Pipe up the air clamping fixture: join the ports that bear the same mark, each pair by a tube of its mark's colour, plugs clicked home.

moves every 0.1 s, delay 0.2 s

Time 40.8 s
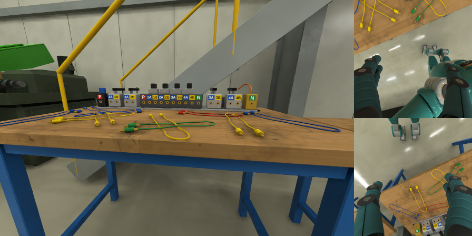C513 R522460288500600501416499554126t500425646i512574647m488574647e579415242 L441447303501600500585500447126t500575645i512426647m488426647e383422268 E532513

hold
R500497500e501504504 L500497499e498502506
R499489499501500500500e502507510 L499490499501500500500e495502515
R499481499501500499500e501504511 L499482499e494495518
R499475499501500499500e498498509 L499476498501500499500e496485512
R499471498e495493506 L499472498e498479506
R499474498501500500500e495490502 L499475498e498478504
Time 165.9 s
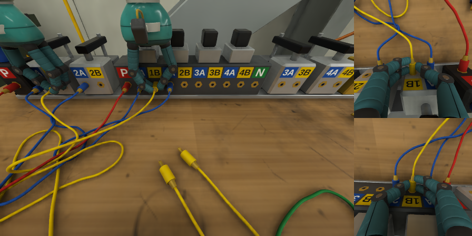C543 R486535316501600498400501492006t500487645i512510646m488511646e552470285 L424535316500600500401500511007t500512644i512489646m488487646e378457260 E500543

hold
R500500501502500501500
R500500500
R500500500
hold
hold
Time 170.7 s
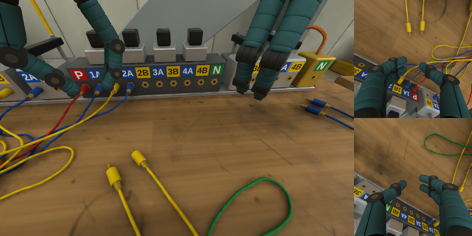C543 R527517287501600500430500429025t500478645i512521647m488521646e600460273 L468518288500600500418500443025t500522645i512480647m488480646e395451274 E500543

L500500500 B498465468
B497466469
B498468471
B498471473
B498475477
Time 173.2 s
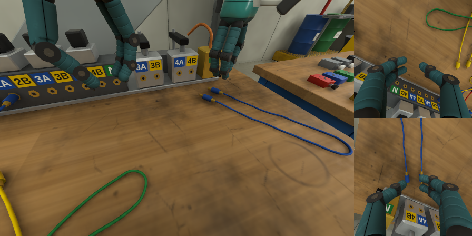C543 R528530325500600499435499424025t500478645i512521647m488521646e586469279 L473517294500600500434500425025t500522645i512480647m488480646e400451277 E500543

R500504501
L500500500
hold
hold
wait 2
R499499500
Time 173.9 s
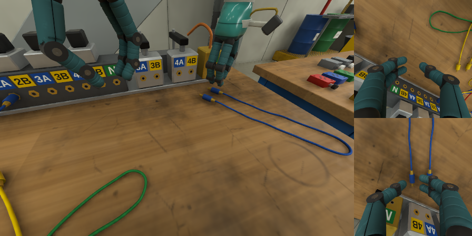C543 R528534327500600500436500423025t500478645i512521647m488521646e586470280 L473517295500600500436500424025t500522645i512480647m488480646e400451277 E500543

hold
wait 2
R501505501
R501510501
R501513501e500503499
R501514501
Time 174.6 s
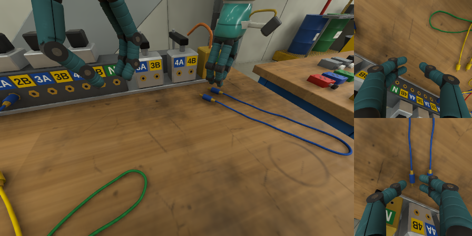C543 R528536327500600500436500423025t500478645i512521647m488521646e585471280 L473517295500600500436500424025t500522645i512480647m488480646e400451277 E500543

R501514500
R501514499t500504500i500496500m500496500
R500511500t500505500i500495500
R499509500t500505500i500495500m500495500
R500505500t500505500i500495500m500495500
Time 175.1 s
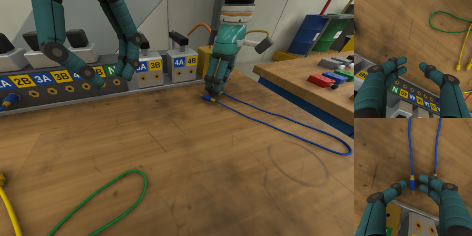C543 R529544327500600500436500423020t500481645i512518647m488519646e585474279 L473517295500600500436500424025t500522645i512480647m488480646e400452277 E500543

R500504499500500501500t500504500i500495500m500495500
Rt500505500i500495500m500495500
Rt500505500i500495500m500495500
R499504499499500500500t500501500i500495500m500499500
Rt500506497i500496498m500496498
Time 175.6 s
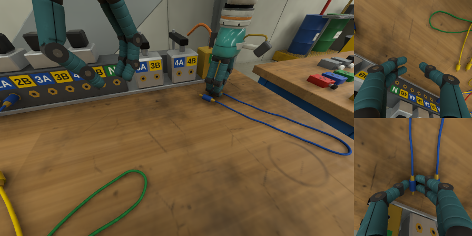C543 R529544328500600501436501424011t500484646i512512647m488513647e585475279 L473518295500600500436500424025t500522645i512480647m488480646e400452277 E500543

Rt500517492i500488494m500488494
Rt500527486i500481491m500480491
Rt500528485i500479490m500479490
hold
R500499499
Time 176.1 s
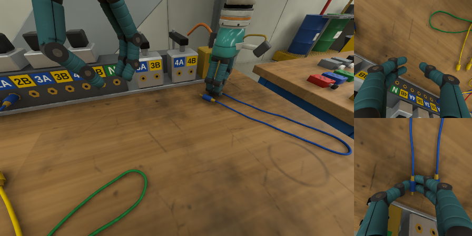C543 R529544328500600500435500424007t500487644i512510646m488511646e585475279 L473517295500600500436500424025t500522645i512480647m488480646e400452277 E500543

R500493499m500479490 L502500501
R500484500 L510500505
R502476500500501500500 L521501510
R511469499500506500500 L535503517
R522465499500513500500 L546504522
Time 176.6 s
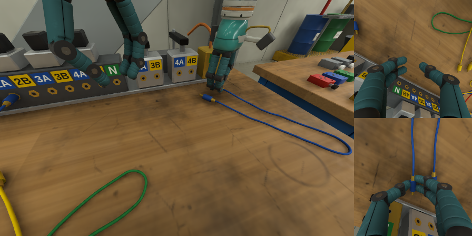C543 R529539328500600500435500424006t500487644i512510646m488511646e585473279 L476517296500600500436500423025t500522645i512480647m488480646e402452278 E500543

R535471498500521500500 L551504525
R545482497499527500500e533486485 L552505526e555504512
R550488496499531500500 L552507525e556504508
R550489497499531500500 L551510524e556508504
R547490496499529499500 L543520521e550514500
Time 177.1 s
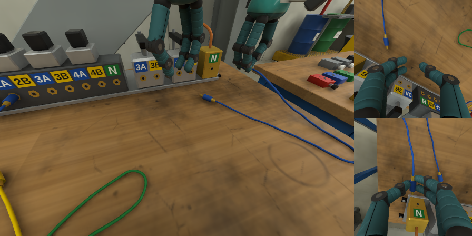C543 R546525326500600500413500451006t500487644i512510646m488511646e597465275 L502520308500600499436499423025t500522645i512480647m488480646e428455286 E500543

R542492497500527499500 L533529517
R531493498500521500500 L521527511
R521496499499513500500 L511521506
R510498500500506499500 L504511503
R503500500500502499500 L501504501
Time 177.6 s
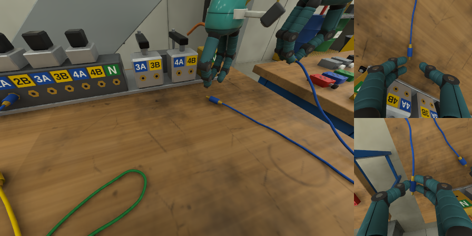C543 R568520324499600500400499498006t500487644i512510646m488511646e611460264 L520531317499600499436499424025t500522645i512480647m488480646e453462286 E500543

hold
hold
hold
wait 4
R499500500500500501500 L505505498500501500500
Rt500525486i500479489m500478489 L510510495500502500500
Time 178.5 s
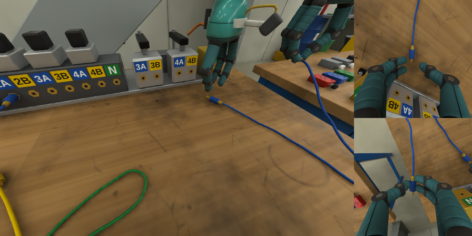C543 R570520324500600500400500501006t500487644i512510646m488511646e613460263 L521533317500600500436500424025t500522645i512480647m488480646e454464286 E500543

L512515494500502500500
R501500500 L510516495500502500500
L505516497
L502514500t500496500i500504500m500504500
L500512500i500505500
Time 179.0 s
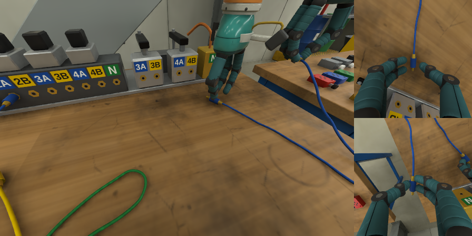C543 R569520324499600500400499501006t500487644i512510646m488511646e613460263 L525539315500600500433500425025t500522645i512480647m488480646e458467284 E500543

L500510500t500495500i500505500m500504500
L500506500t500495500i500505500m500504500
Li500504500m500504500
Lt500495500i500505500m500504500
Lt500495500i500505500m500504500
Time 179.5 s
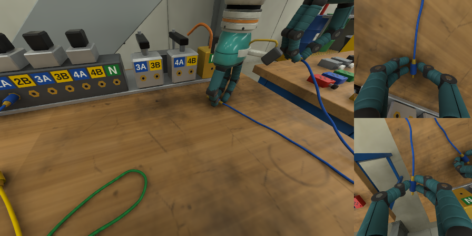C543 R570520324500600500400500501006t500487644i512510646m488511646e613460263 L526544315500600500433500426016t500517645i512484646m488484646e460471284 E500543

Lt500499500i500504500m500499500
Lt500501500i500505500m500499500
Lt500489495i500507497m500508497
L500504500t500478489i500514493m500517493
Lt500470484i500519490m500522490
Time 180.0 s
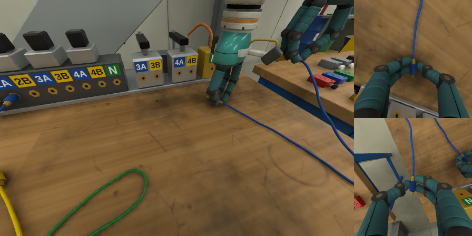C543 R570520324500600500400500501006t500487644i512510646m488511646e613460263 L526543315500600500433500426011t500516646i512490647m488486646e460471284 E500543

Li500520490
L500498500t500473485
R499500499 L500492500
R495499495 L499482500
R490498490500499500500 L497474499500501500500e493482503
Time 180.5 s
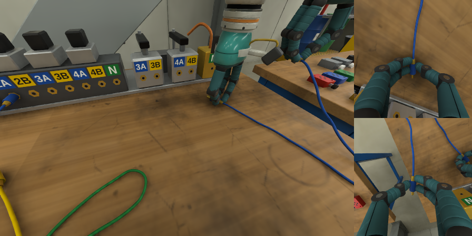C543 R569520324500600500400500501006t500487644i512510646m488511646e613460263 L526543315500600500433500426006t500513644i512491646m488488646e460470284 E500543

R483497483500498500500 L486466494500506500500e479476506
R477497478500498500500 L472462489500513500500e463475507
R474497475500498500500 L458469484499521500500e449480506
R473497474500498500500 L449480480499528500500e442486502
R473497474499498500500 L446487477499532500500e440490498
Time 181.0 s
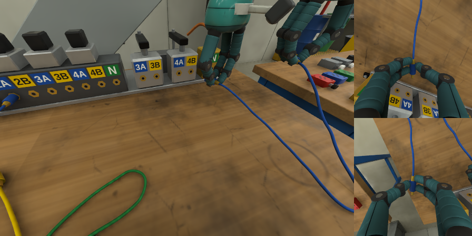C543 R561519316499600501400499498006t500487644i512510646m488511646e613459263 L517526312500600501423501436006t500513644i512491646m488488646e450461286 E500543

R473496475499497500500 L446486477499533500500e442489493
R475497476 L448488478499531500500
R478497479500498500500 L453488481499528501500
R483498484 L465491486499522501500
R489499489 L478495490499514500500
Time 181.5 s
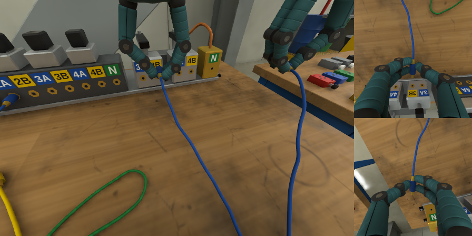C543 R545516302500600500400500494006t500487644i512510646m488511646e611459265 L486518299500600501400501493006t500513644i512491646m488488646e413453283 E500543

R495500495499499500500 L489498495499507500500
R499500499
hold
hold
hold
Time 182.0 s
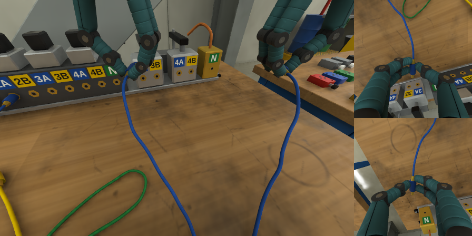C543 R542516299500600500400500493006t500487644i512510646m488511646e609459266 L480516297501600500400501507006t500513644i512491646m488488646e407452281 E500543

L500500500 B500500501
Rt500524487 B499500510
B497499526
B495497543
B494496555
B493495562
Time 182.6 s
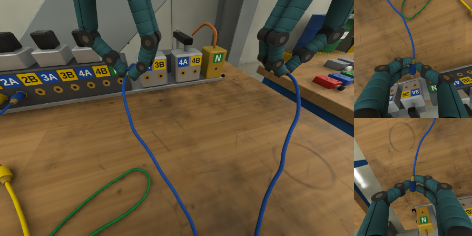C544 R542516299500600500400500493006t500487644i512510646m488511646e609459266 L480516297500600500400500507006t500513644i512491646m488488646e407452280 E500543

B493495563
B494495558
B495496547
B497498531
B499500513
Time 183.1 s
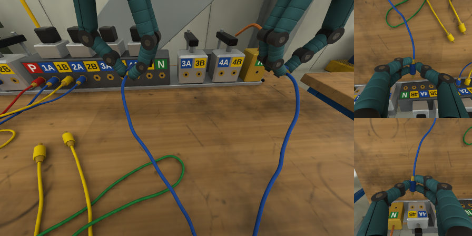C543 R542516299500600500400500493006t500487644i512510646m488511646e608459268 L480516297501600500400501507006t500513644i512491646m488488646e406452279 E500543

hold
hold
hold
hold
hold
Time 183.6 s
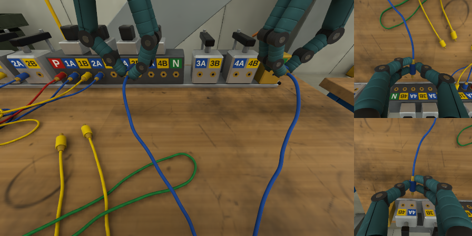C543 R542516299500600500400500493006t500487644i512510646m488511646e609459266 L480516297500600500400500507006t500513644i512491646m488488646e407452281 E500543

hold
R500507508 L500507508500499500500
R499515517 L500515518
R499525528 L499524530500498500500
R498530536 L498529539500497500500
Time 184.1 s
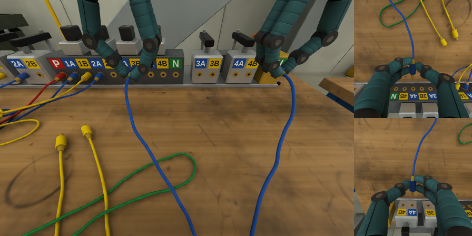C543 R542518301500600500400500493006t500487644i512510646m488511646e609460267 L480518299500600500400500506006t500513644i512491646m488488646e407453281 E500543

R499530540 L499530541
R499525539 L500525540501499500500
R499517530 L500517531
R500509520i500478488m500477488 L499509521
R500504510 L499504511
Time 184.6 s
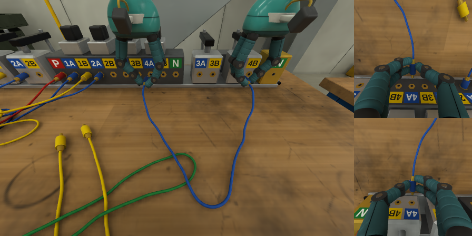C543 R542533320500600499400500493006t500487644i512510646m488511646e600468273 L480532320500600499400500502006t500513644i512491646m488488646e414462283 E500543

R499501503
hold
hold
hold
hold
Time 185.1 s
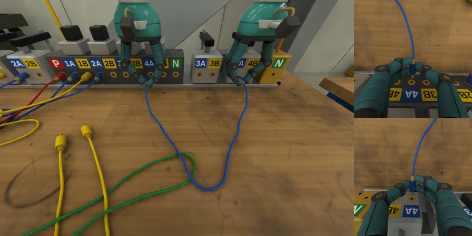C543 R542534324500600500400500492006t500487644i512510646m488511646e597470274 L480534324500600500400500502006t500513644i512491646m488488646e417464284 E500543

R501500500 L501499500
hold
R501500500 L501500500
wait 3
R500500502 L500500502499500500500
R500500505501501500500 L500499504
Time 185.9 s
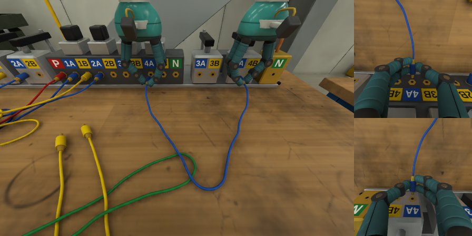C543 R542534324500600500400500493006t500487644i512510646m488511646e597470274 L480534324500600500400500502006t500513644i512491646m488488646e417464284 E500543

R499500506 L501499506499500500500
R500500506 L501500506
R500500506 L500500505
R500500505 L500499506
R500500505 L500499506
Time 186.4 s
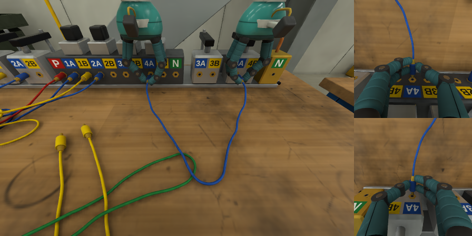C543 R542534327500600501400500494006t500487644i512510646m488511646e595470275 L480534326500600499400500502006t500513644i512491646m488488646e419465285 E500543

R500500506 L500500506
R500500507t500523488i500479489m500478488 L500500506
R500499507t500523489m500478489 L500499507
R500499508t500524488m500477488 L500499508
R500499509 L500499508e505496501
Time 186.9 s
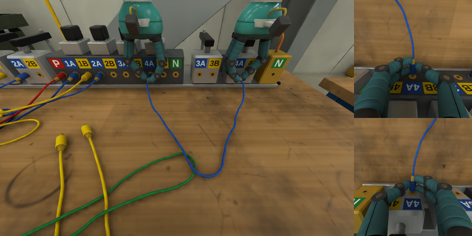C543 R542534329500600500400500493006t500487644i512510646m488511646e594470276 L480534328500600498400500502006t500513644i512491646m488488646e421465285 E500543

R500499510 L500499510
R500499510 L500499512
R500499511 L500500513
R500498513 L500499512
R500498515t500527485i500480490m500479490 L500498514
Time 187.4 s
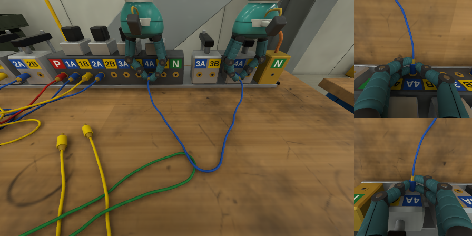C543 R542535331500600499400500493006t500487645i512510646m488511646e592470277 L480534331500600498400500502006t500513644i512491646m488488646e423465286 E500543

R500498517 L500498516
R500497520 L500498518
R500503504500500500500 L500502504500500500500t500475486i500518491
L500501503501499500500t500478489i500515493m500516493
Lt500482491i500512494m500514494
